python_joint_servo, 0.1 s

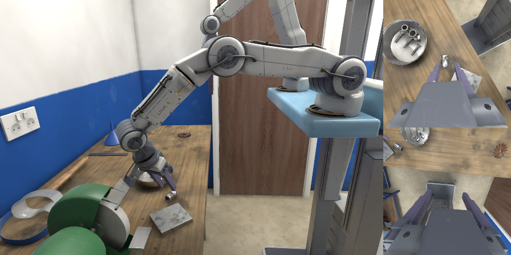R joints -16 12 114 0 54 15, 628 -89 1220, 0 0 -100, 0 -100 0, 80. L joints 16 72 62 23 68 -142, 766 237 972, -21 -44 -88, -92 39 2, 37. Torso joints 893. Camera 602 857 1379, 11 -94 -32, -99 -10 -5
right.servo_j([-0.271, 0.213, 1.988, 0.000, 0.941, 0.270])
right.gripper.move(0.080)
left.servo_j([0.288, 1.257, 1.075, 0.400, 1.191, -2.477])
left.gripper.move(0.037)
torso.move(0.893)

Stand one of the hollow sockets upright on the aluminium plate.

left.servo_j([0.259, 1.271, 1.058, 0.403, 1.217, -2.534])
